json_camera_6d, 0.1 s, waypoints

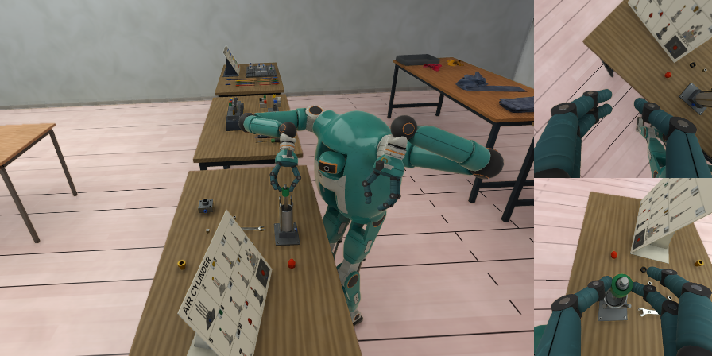R 71 37 1313, -5 97 -23, -99 -9 -13, 35, tips 0 -23 146, 12 40 146, -12 17 147. L 333 74 1034, -27 94 21, -67 -34 66, 30, tips 0 24 146, 12 -23 147, -12 -23 147. Base. Camera 940, -3 -86 -51
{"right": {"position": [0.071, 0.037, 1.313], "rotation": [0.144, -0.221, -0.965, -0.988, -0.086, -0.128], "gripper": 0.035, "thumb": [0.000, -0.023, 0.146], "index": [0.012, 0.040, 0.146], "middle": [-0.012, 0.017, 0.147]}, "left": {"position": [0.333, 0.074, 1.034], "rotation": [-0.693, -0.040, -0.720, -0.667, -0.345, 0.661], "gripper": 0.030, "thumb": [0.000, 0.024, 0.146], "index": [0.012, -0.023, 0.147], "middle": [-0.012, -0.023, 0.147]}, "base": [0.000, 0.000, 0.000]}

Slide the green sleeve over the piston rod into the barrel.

{"right": {"position": [0.073, 0.053, 1.323], "rotation": [0.144, -0.221, -0.965, -0.988, -0.085, -0.128], "gripper": 0.020, "thumb": [0.000, -0.015, 0.143], "index": [0.012, 0.041, 0.146], "middle": [-0.012, 0.005, 0.143]}, "left": {"position": [0.332, 0.074, 1.034], "rotation": [-0.695, -0.040, -0.718, -0.665, -0.343, 0.663], "gripper": 0.030, "thumb": [0.000, 0.025, 0.146], "index": [0.012, -0.024, 0.147], "middle": [-0.012, -0.024, 0.147]}, "base": [0.000, 0.000, 0.000]}
